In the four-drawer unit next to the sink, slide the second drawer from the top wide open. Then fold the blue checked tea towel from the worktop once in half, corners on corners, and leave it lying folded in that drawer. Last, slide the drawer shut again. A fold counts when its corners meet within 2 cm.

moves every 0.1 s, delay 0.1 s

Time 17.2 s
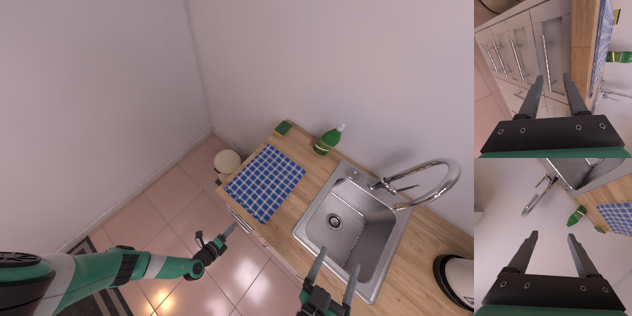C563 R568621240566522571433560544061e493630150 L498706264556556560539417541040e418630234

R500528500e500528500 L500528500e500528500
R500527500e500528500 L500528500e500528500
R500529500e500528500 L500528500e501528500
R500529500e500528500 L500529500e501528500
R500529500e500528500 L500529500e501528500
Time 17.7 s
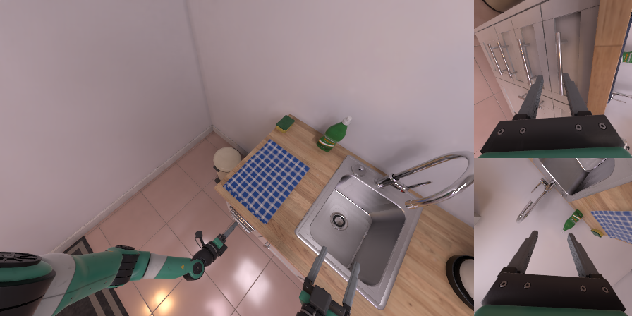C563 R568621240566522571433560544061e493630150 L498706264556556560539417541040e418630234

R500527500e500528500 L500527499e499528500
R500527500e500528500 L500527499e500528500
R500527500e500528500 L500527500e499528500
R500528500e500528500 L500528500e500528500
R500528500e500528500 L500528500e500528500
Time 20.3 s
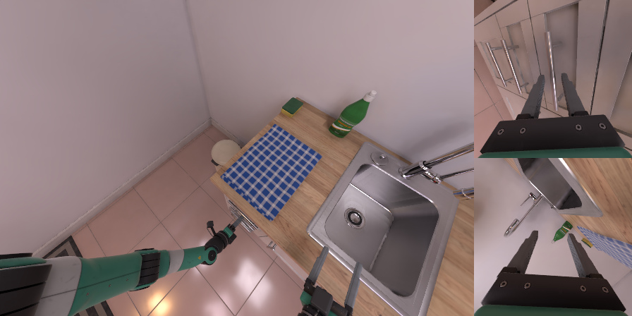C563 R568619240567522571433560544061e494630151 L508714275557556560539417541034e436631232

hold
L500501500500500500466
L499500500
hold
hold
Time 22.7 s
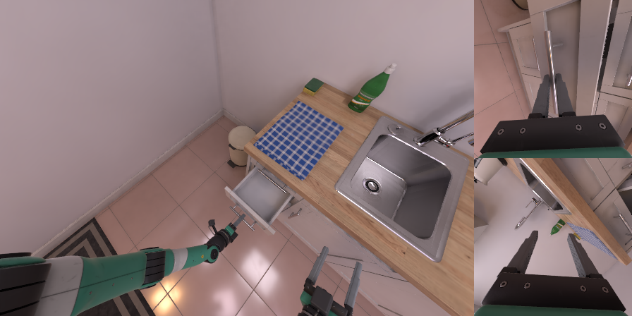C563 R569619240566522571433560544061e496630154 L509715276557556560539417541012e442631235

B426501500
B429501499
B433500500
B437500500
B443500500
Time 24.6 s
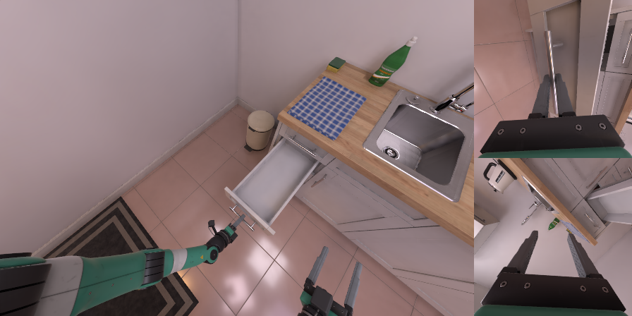C563 R568619240566522571433560543061e494630151 L509715275557556560538417541012e439631233

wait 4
L500500500500500500524
hold
hold
hold
L500500500
hold
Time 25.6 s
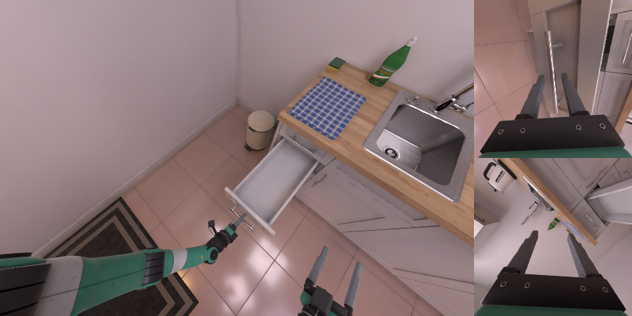C563 R568619240566522571433560544061e494630151 L509715275557556560538417541036e439631233

R501501502 L499499499
R506505510497499498500 L494494494
R512510520494498495500 L489487488501500500505
R518516530490497493500 L484474484502500498500
R521518535488497491500 L484461484504500496506
R520516534489497492500 L490445491508500493500
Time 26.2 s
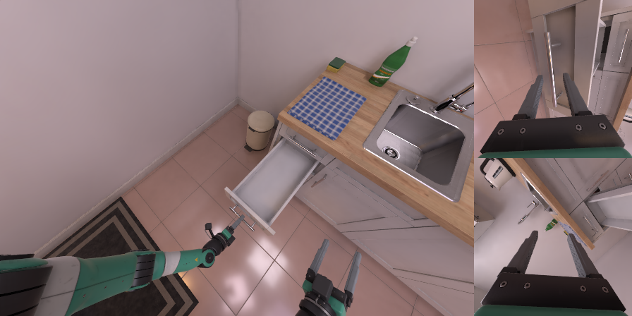C563 R572622246566524571436566538061e497631155 L506710272557555561538417540042e432631232

R517513529490497493500 L498434499511500490500
R514510524492497494500 L505427506514500487500
R513509522493498495500 L509425509515500486503
R513508524493498495500 L515432513513499488500
R514508527492498494500 L523443517510497491503
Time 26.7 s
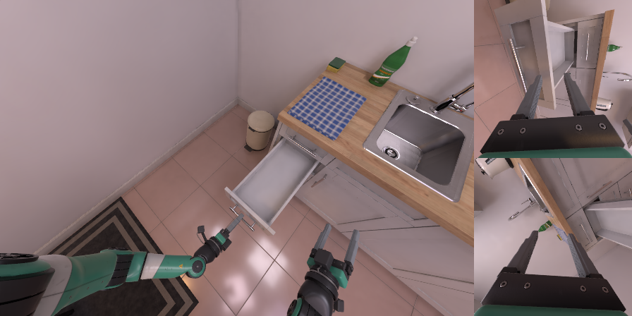C563 R579627257566526571441576527061e505631166 L505685272563537568526407527045e415630233

R516508531490497492500 L535462524505495498500
R518508535488496491500 L546478530499493503500
R519506536488495491500 L553488536495493507500
R518505537488495491500 L555489539494494507504
R516503535488495492500 L555485541494497506500
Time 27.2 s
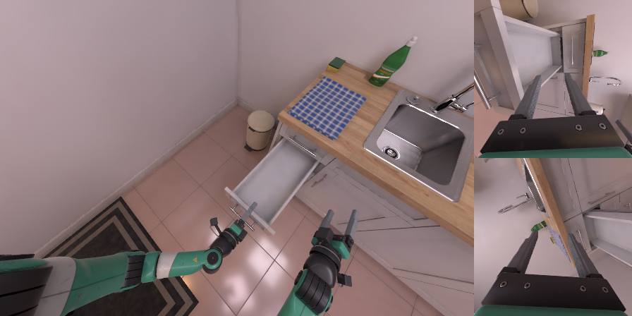C563 R586630270566529570449585512061e512629177 L521672282558536573524407526052e425631231

R514502534488496492500 L552480542494498505500
R513500531489496492500 L549474543495500503500
R512500530490496492500 L546470545496501501503
R511498528491496493500 L541465545497502500500
R510498526491496493500 L538461546498503499500
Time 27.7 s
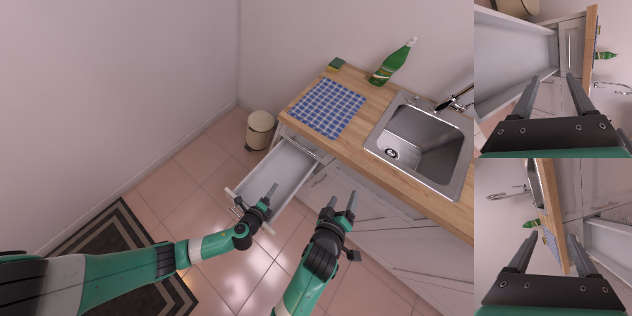C563 R591631283565532569459591496061e519625189 L541663299555543571528410533055e447629236

R509496525491496494500 L534457547499503499500
R508496524492496494500 L531455547501503498503
R507495523492496494500 L526452547502503497500
R506495521493496494500 L523451547503504497500
R506495519493497495500 L519451545503504497500
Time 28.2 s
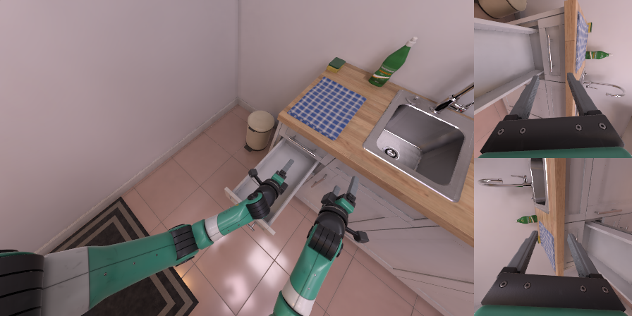C563 R595630293564534568468593483061e524619198 L554646318559542569528409532058e462622247

R505495518493497495500 L517453542504503497500
R505496515494497496500 L514459536503503497500
R504497512495498496500 L511466529503502497503
R502498507 L507479518
R501499504 L503489509
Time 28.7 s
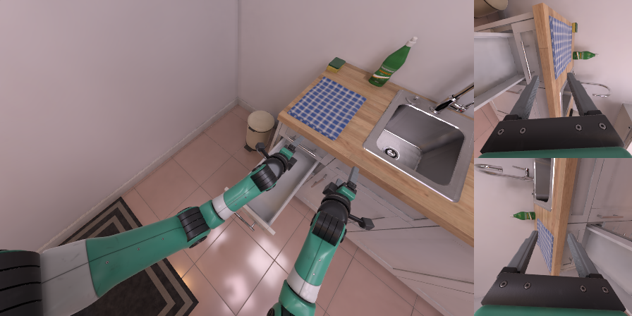C563 R597628299564536568474593474061e527614205 L560629333563537568525407527058e470615257

hold
hold
hold
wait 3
B503501500
B511505500
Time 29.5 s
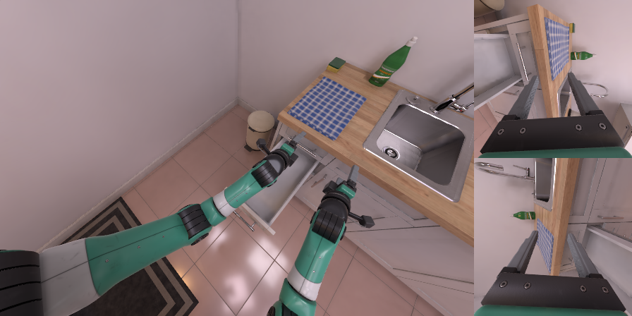C563 R597628300564536568475593474061e527613206 L561628334564536568525407526061e471613259

B522511500
B534518501
B545523501
B553527501
B559529501
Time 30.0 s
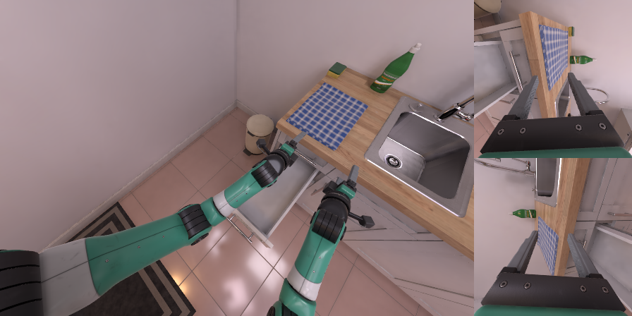C563 R597628300564536568475593474061e526613203 L561628334564536568525407526061e470613256

B561531501
L500500501 B562531501
B559530500
B554527500
R500500499 B547524501
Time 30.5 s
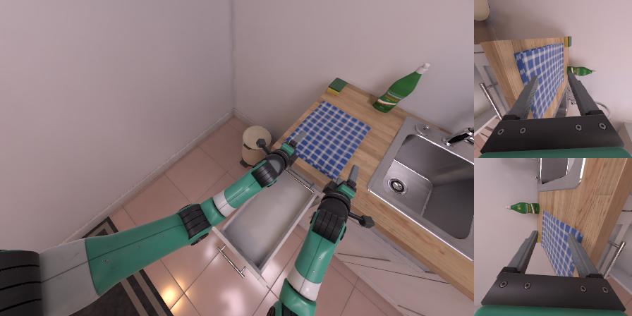C563 R597628300564536568475593474061e526613203 L561628334564536568525407526061e470613255

B537519501
B526513501
B514507500
hold
hold
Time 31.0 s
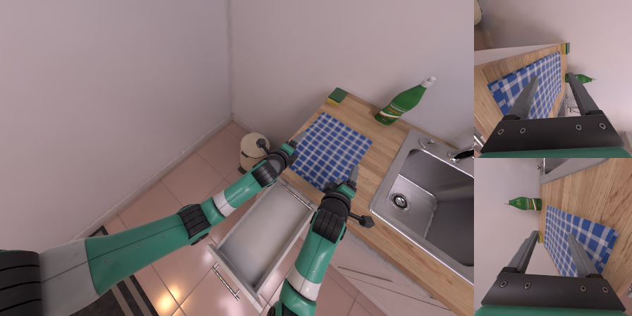C563 R597628300564536568475593474061e527613206 L561628334564536568525407526061e471613258

hold
hold
hold
hold
R500501500 L500501500
R501505501 L502505500
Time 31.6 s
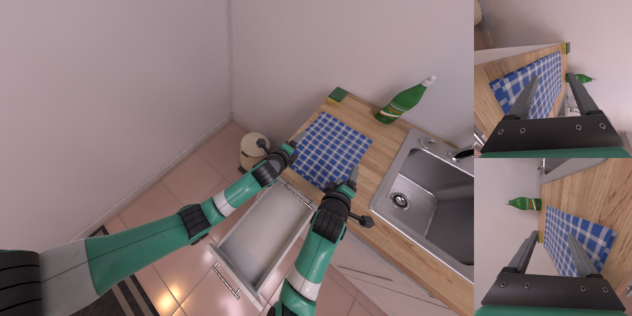C563 R597628300564536568475593474061e527613206 L561628334564536568525407526061e471613259

R503511503499500501500 L504511500499500501500
R505519504498500502500 L507520499498500502500
R507525505497500503500 L509525499497501503500
R506523505497500503500 L509524499497501503500
R505519504 L507518499
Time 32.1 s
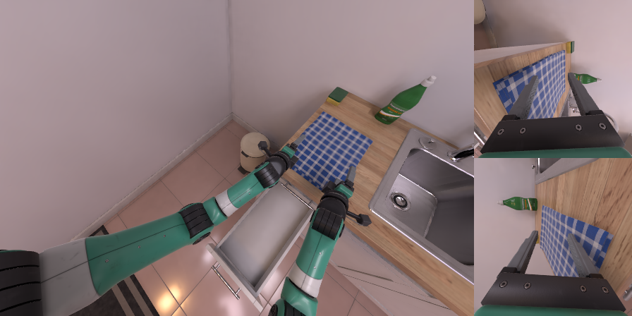C563 R599634302563539567473592472061e528612207 L563634334563539567527408528061e473612259

L504511499
hold
R500502500
L500501500
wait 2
R500501500 L500501500
R500503500 L500502500
R500504500 L500503500
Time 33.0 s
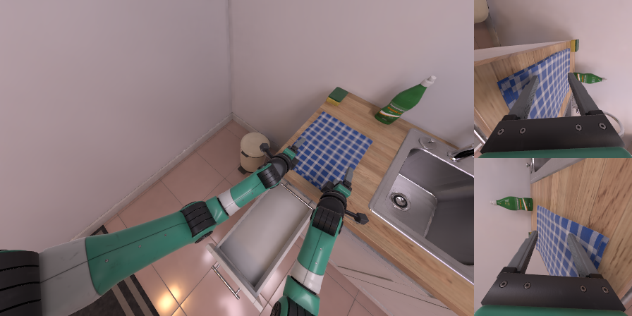C563 R600638302563541566472591471061e529610209 L564637334563541566528409529060e474610260

R500505500
R500506500
hold
R498505497 L498504498
R495505494 L495504495
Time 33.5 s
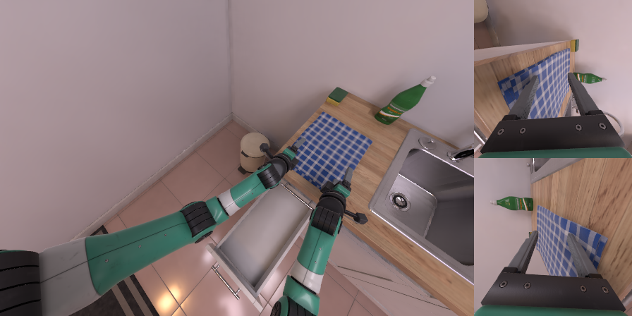C563 R600638303563540567472592471059e530610209 L564638334563540566528408529060e474610260

R491505489 L491504490
R486505484 L487504485
R481505479 L483504481
R479506476 L481505479
R478506475 L479505478
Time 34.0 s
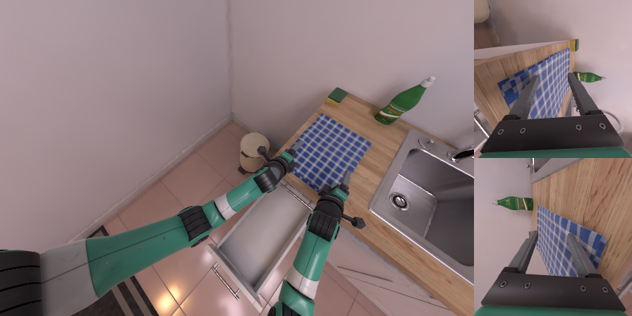C563 R597638299563540567473592471060e527614205 L562638331563540567528408529060e471614257

R478506475 L479505477
R479506477 L480505478
R481506480 L482505481
R486506484 L487505486
L491505491
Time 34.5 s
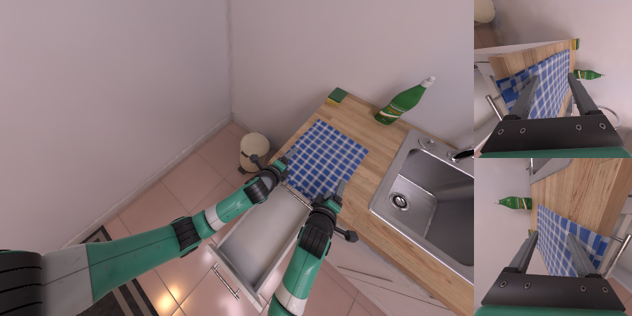C563 R589638291563539567473592472059e521621196 L555638323563540567527408528059e463621251

R495506494
hold
L497505498
hold
hold
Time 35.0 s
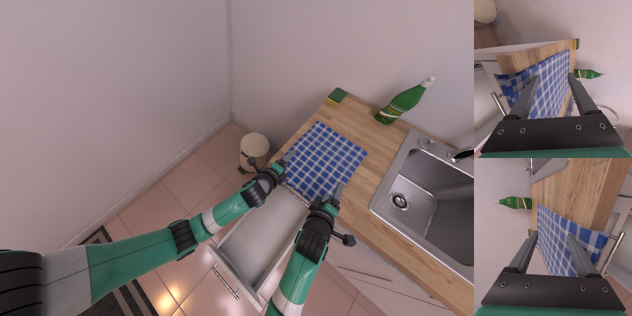C563 R587638289563539567473592472059e519623194 L553638321563539567527408528059e461622249

hold
hold
hold
hold
hold
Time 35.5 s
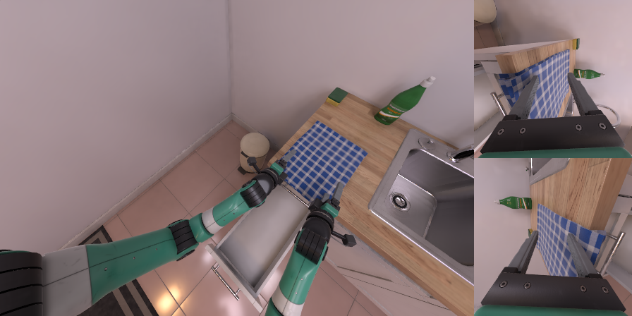C563 R587638289563539567473592472059e519623194 L553638321563539567527408528059e461622249

hold
hold
hold
hold
hold
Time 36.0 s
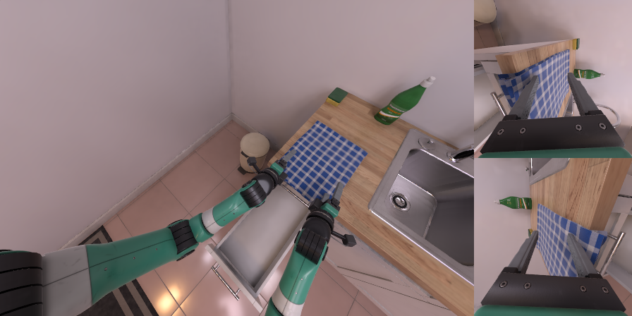C563 R587638289563539567473592472059e519623194 L553638321563539567527408528059e461622249

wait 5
R498501497 L497500498
R497495497498500501505 L497494498498500501505
R497490496 L496489497
R496485496499500500506 L496485497499500500507
R493487493501500499500 L493486493502500499500
R487491487504500497505 L488491487504500497505
